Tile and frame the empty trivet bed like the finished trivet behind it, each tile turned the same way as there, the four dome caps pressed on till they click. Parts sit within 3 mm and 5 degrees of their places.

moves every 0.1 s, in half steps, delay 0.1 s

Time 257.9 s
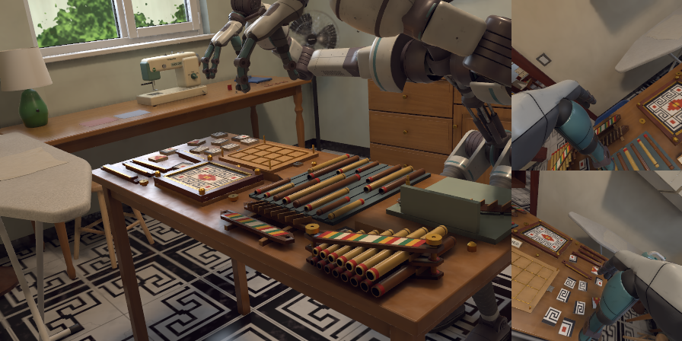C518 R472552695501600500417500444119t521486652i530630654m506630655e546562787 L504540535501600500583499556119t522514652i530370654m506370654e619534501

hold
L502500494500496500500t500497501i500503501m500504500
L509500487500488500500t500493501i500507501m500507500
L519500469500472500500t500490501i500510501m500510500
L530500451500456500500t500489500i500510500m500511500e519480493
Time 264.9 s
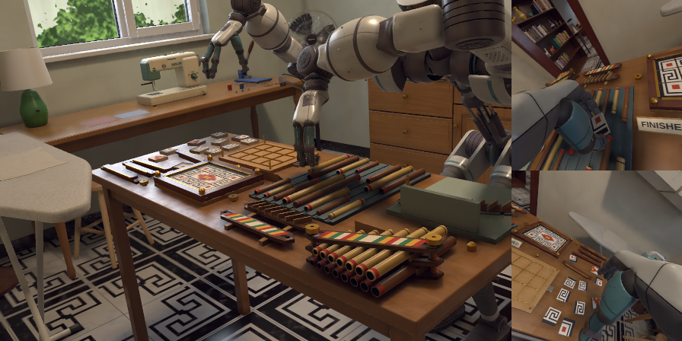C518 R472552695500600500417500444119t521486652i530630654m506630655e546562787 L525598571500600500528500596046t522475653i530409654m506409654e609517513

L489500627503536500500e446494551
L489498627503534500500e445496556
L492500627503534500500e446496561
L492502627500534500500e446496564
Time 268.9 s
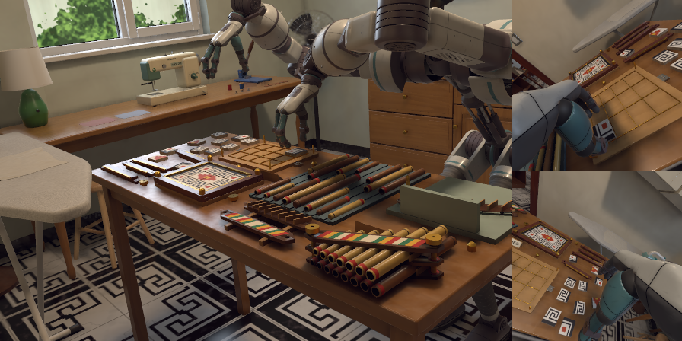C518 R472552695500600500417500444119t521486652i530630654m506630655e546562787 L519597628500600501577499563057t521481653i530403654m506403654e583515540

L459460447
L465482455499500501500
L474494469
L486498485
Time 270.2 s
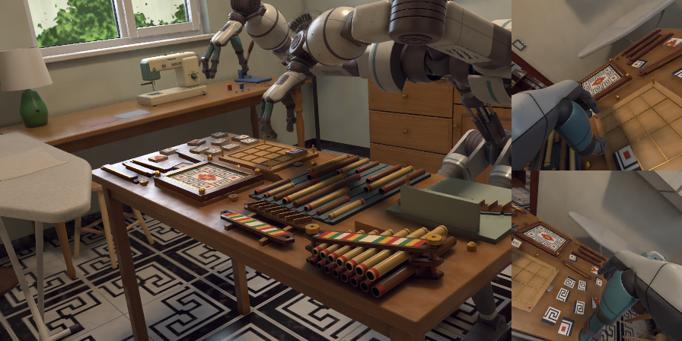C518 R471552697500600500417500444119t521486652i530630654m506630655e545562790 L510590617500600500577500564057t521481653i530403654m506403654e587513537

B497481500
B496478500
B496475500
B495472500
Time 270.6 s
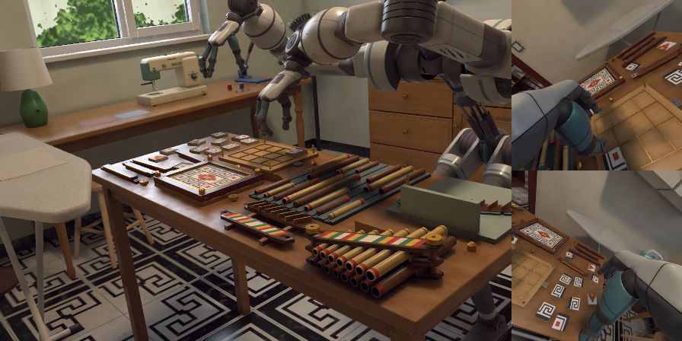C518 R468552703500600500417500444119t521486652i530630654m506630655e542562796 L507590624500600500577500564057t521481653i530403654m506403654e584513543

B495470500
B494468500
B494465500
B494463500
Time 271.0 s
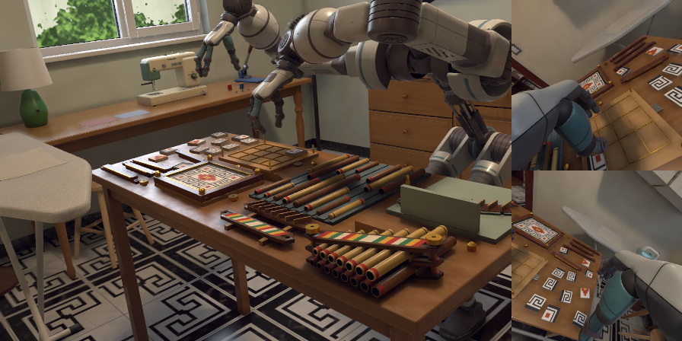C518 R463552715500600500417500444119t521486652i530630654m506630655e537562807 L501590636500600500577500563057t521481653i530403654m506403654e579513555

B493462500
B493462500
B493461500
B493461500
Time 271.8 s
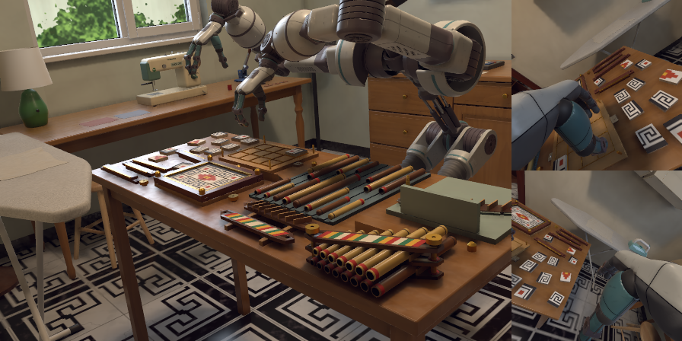C518 R450552746501600500417500444119t521486652i530630654m506630655e523562838 L488590666500600500577500564057t521481653i530403654m506403654e566513585

B494465500
B494467500
B494470500
B495472500
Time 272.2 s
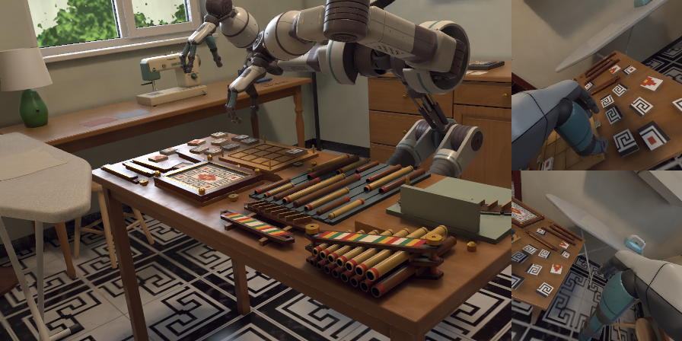C518 R443552760501600500417500444119t521486652i530630654m506630655e517562852 L482590681500600500577500564057t521481653i530403654m506403654e559513599

B496475500
B496478500
B497482500
B497485500
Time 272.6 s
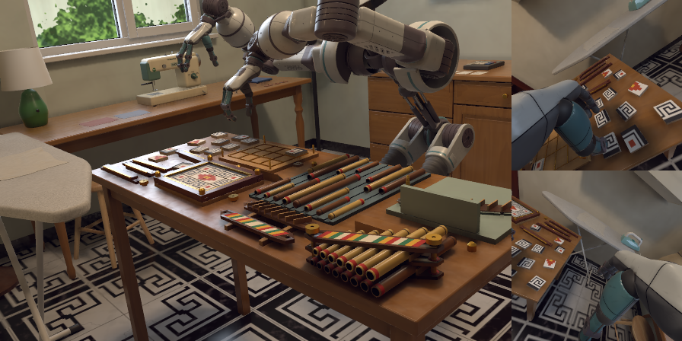C518 R439552770501600500417500444119t521486652i530630654m506630655e513562862 L477590691500600500577500564057t521481653i530403654m506403654e555513609

B498489500
B499493500
hold
hold
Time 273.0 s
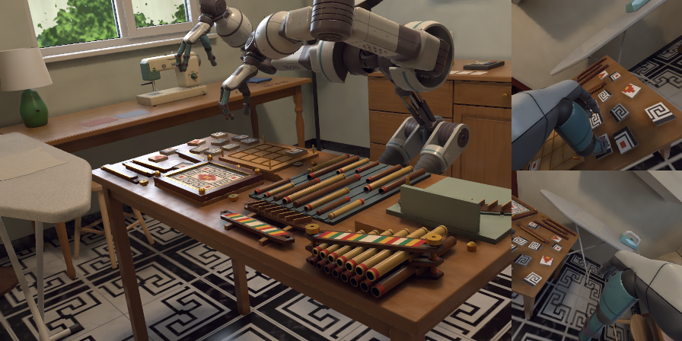C518 R437552775501600500417500444119t521486652i530630654m506630655e510562867 L475590696500600500577500564057t521481653i530403654m506403654e553513614

hold
hold
hold
hold
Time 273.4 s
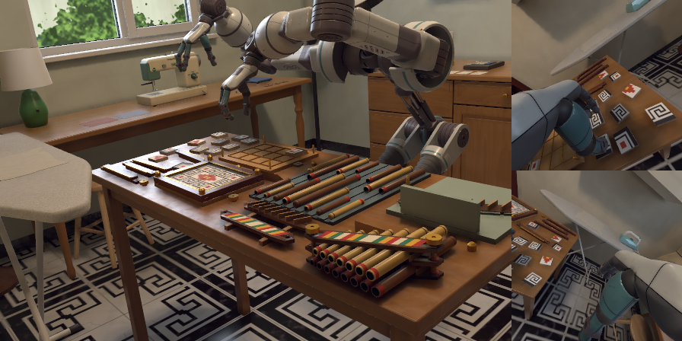C518 R437552774500600500417500444119t521486652i530630654m506630655e510562866 L475590695500600500577500564057t521481653i530403654m506403654e553513614

hold
hold
L494500492500506500500
L485500478500512500500
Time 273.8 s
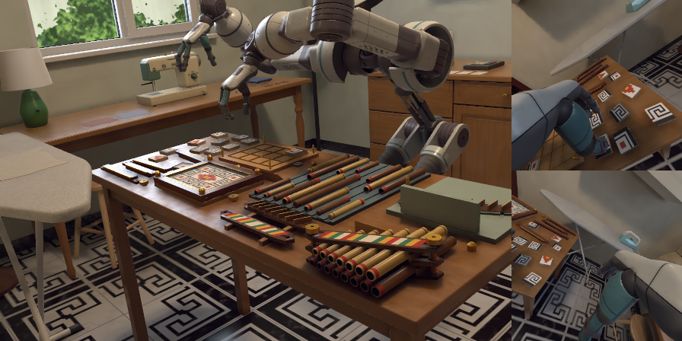C518 R437552775500600500417500444119t521486652i530630654m506630655e510562867 L475590695500600500578500563057t521481653i530403654m506403654e553513614

L472500456500522500500
L459500440500534500500e538518445
L447498421500544500500e551524430
L438498410501552501500e555536426
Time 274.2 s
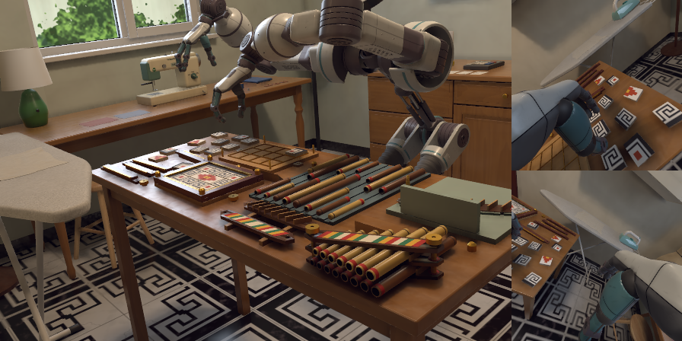C518 R437552775501600500417500444119t521486652i530630654m506630655e510563867 L468590685501600500588500547057t521481653i530403654m506403654e558516607

L433500403501554501500e552548429
L433502403501556501500e545550441
L433500403501556501500e535546454
L433498403501554501500e522550466
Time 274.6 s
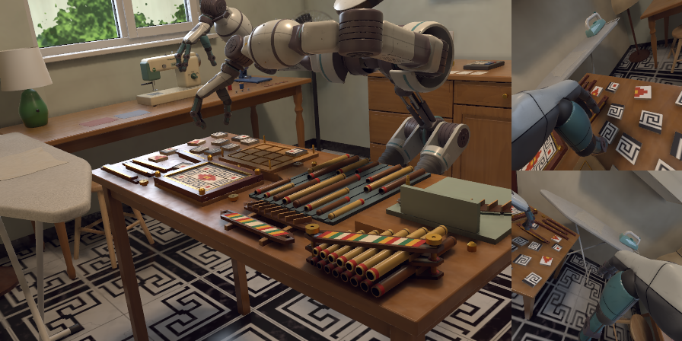C518 R437552774500600500417500444119t521486652i530630654m506630655e510563867 L455590665501600500600499508057t521481653i530403654m506403654e568525593

L436500406501552501500e510554477
L438502410501552501500e496556489
L438508413500550503500
L440518414500550503500
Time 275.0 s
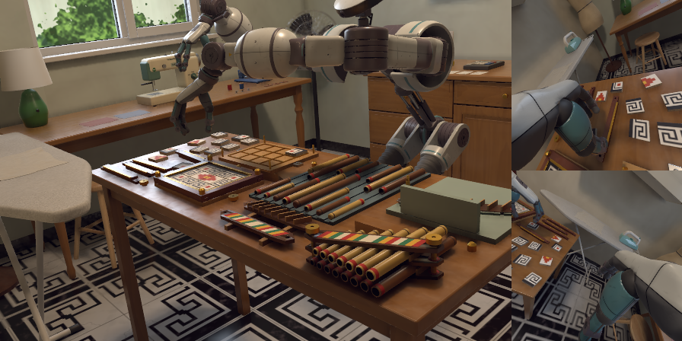C518 R437552775500600500417500444119t521486652i530630654m506630655e511562867 L442590646501600500595499470057t521481653i530403654m506403654e570535589

L449532425499542501500
L461550444500532500500
L475548468500520500500e476536518
L488536487
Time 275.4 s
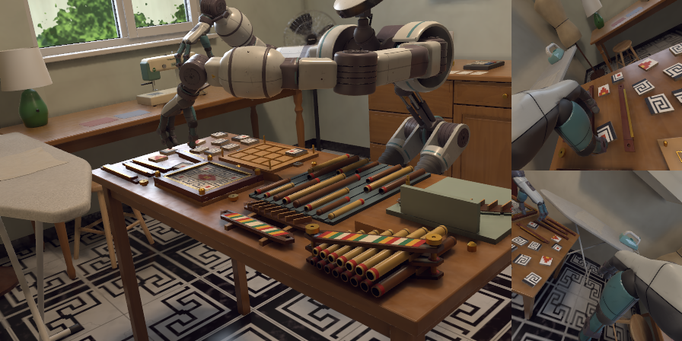C518 R437552774500600500417500444119t521486652i530630654m506630655e510562867 L433598631501600501583500445057t521481653i530403654m506403654e563550592

L497518497
L501508501499500501500
hold
hold
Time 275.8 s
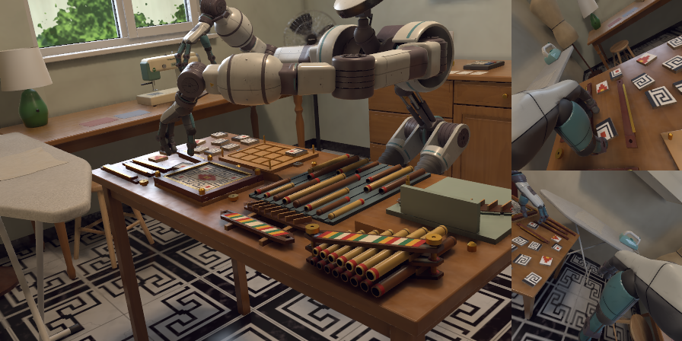C518 R437552775500600500417500444119t521486652i530630654m506630655e510562867 L432602630500600500582500443057t521481653i530403654m506403654e562552593

L500504503
L502508507500502500500
L501514508
L502518507
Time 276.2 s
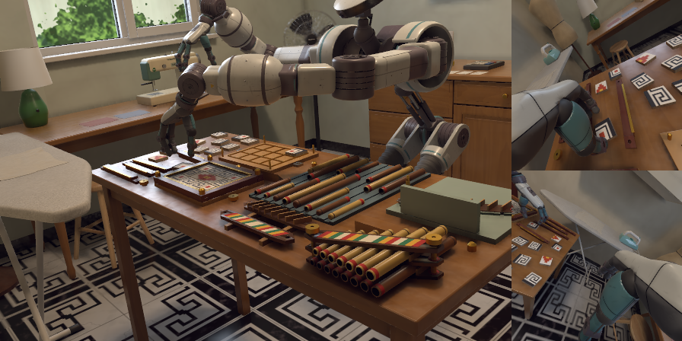C518 R437552775500600500417500444119t521486652i530630654m506630655e510562867 L432603631500600500582500442057t521481653i530403654m506403654e562553593

L502526504
L500532500
L500534500
L500530500
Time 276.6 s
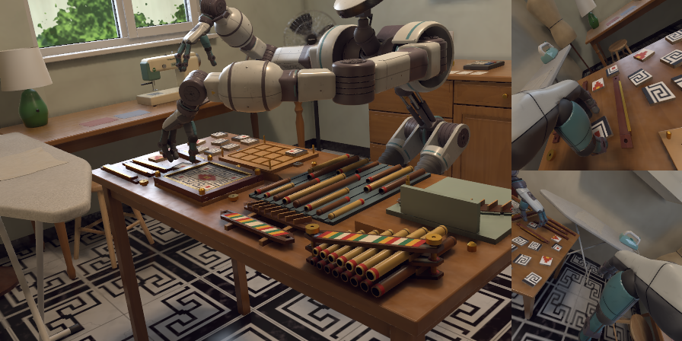C518 R437552775500600500417500444119t521486652i530630654m506630655e510562867 L432609632500600500582500442057t521481653i530403654m506403654e562556593

L500520500
L500512500
L500506500e500494500
Le500492500
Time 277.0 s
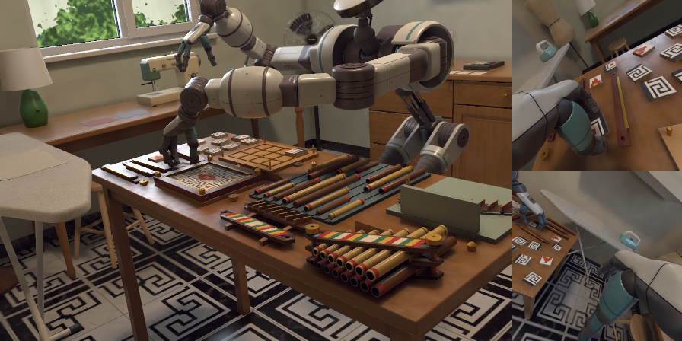C518 R437552775500600500417500444119t521486652i530630654m506630655e510562867 L432613632500600500582500442057t521481653i530403654m506403654e562559593

hold
hold
L500500500499500499500t500499500i500501500m500501500
Lt500495500i500504500m500505500
Lt500492500i500508500m500508500
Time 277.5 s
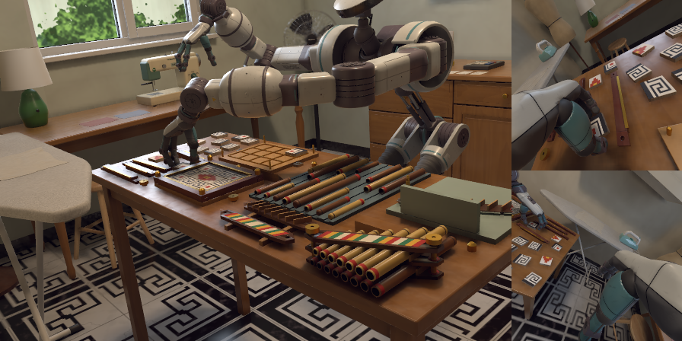C518 R437552774501600500417500444119t521486652i530630654m506630655e510562867 L432613632501600500582500442056t521480653i530403654m506404654e562557593

Lt500490500i500510500m500510500
Lt500499500i500499500m500499500
Lt500496499i500499500m500499499
Lt501492498i500502499m500500499
